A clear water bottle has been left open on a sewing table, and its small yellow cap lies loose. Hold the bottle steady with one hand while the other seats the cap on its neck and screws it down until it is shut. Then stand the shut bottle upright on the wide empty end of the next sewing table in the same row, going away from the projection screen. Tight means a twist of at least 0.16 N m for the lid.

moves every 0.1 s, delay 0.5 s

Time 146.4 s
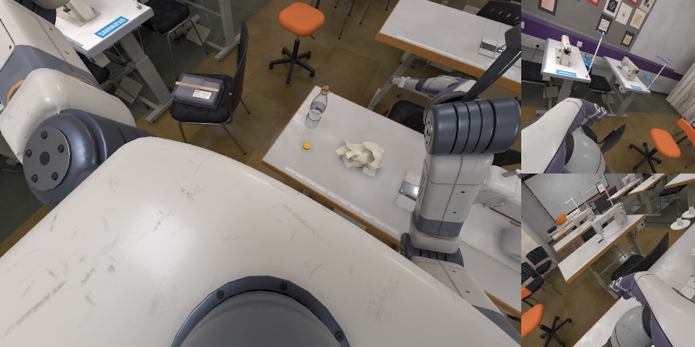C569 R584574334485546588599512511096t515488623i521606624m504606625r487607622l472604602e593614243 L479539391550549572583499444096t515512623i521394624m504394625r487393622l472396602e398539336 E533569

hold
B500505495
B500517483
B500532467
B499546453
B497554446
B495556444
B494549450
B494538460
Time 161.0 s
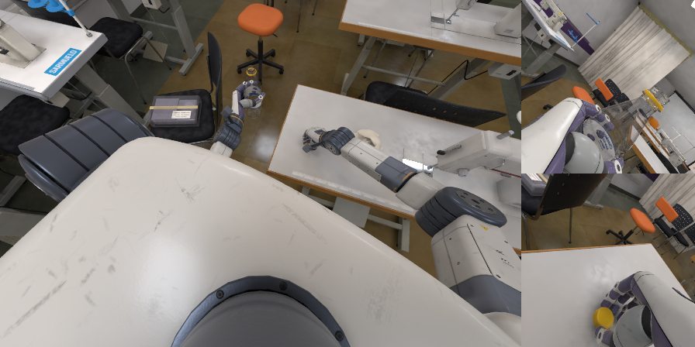C569 R550675351500600500471500596023t515528624i521567626m504566625r488561622l472563609e597595263 L494625380583500556556505417036t516477623i521425625m504428623r488425621l473406607e439632257 E533569

R501444499500501500500 L518500489500505500500
R503444498 L531500481500509500500
R504444495 L542499475499512500500m500504499r501504499
R507444493499501500500 L548499472499514500500
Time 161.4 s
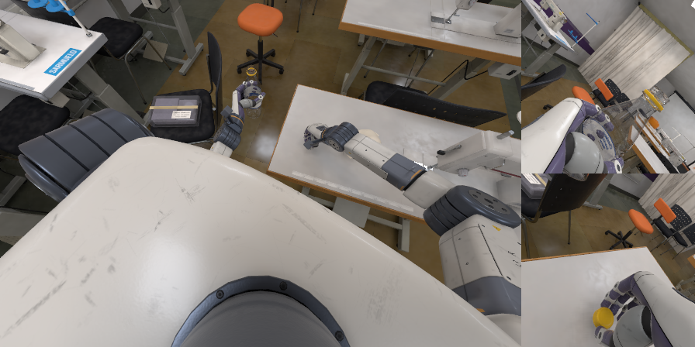C569 R550667351500600500472500596023t515529624i521567626m504566625r488561622l472563609e599592263 L494625380583500556556505417036t516477623i521425625m504428623r488425621l473406607e438632257 E533569

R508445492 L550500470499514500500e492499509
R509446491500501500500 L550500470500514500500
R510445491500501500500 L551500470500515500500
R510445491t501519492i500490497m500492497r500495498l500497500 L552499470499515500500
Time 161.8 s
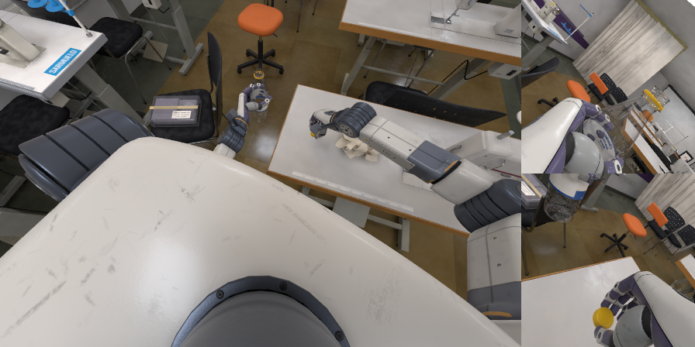C569 R551645350501600500473500596023t515528624i521567626m504565625r488561622l472563609e606582263 L503625375587500549549505413036t516477623i521425625m504428623r488425621l473406607e438632256 E533569

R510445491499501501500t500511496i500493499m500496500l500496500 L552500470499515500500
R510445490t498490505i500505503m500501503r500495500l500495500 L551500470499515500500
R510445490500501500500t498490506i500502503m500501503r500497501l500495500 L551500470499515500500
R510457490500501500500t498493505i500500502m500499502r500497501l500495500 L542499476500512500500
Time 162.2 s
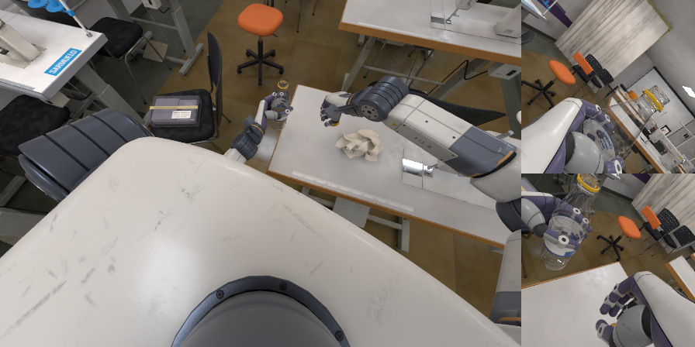C569 R554624347501600501474500597000t518543620i520554622m504561623r487561622l472563609e613571261 L522625363595500532532504405035t516477623i521425625m504428623r488425621l473406607e436632259 E533569

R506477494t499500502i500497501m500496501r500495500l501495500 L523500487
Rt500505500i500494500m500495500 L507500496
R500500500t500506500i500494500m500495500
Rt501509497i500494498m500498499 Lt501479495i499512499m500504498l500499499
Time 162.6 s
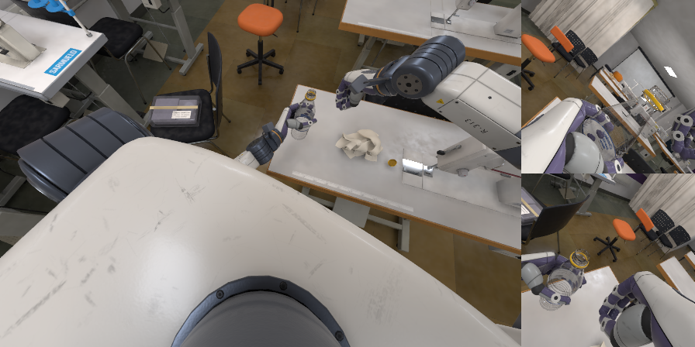C569 R558603344500600500475500597000t516543621i521557624m504557624r487556621l472559609e618559257 L543625351599500513513502401035t516477623i521425625m504428623r488425621l473406607e437633266 E533569

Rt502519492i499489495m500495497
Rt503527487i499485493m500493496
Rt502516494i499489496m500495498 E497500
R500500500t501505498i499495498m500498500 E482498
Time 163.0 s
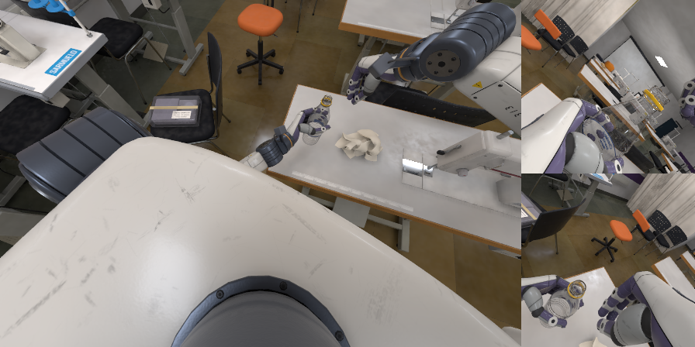C569 R560594342500600500476500597000t515540625i521554626m504554626r487551621l473553609e620554255 L551625346600500505505503400035t516477623i521425625m504428623r488425621l473406607e439634271 E533569

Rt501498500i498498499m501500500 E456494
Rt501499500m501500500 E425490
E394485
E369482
